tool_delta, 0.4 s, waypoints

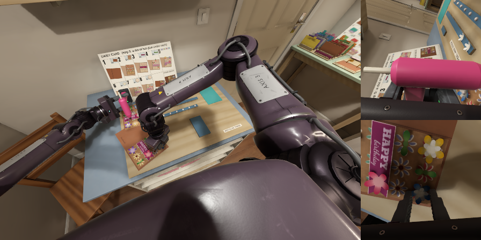R -95 567 244, 0 100 1, 51 -1 86, 29. L -274 456 447, 69 11 71, 5 98 -20, 48. Base. Head -23 55. Camera 599, 0 82 57, 100 0 0

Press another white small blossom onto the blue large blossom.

R500500494500500500471 L500500500500500500499 B500500500
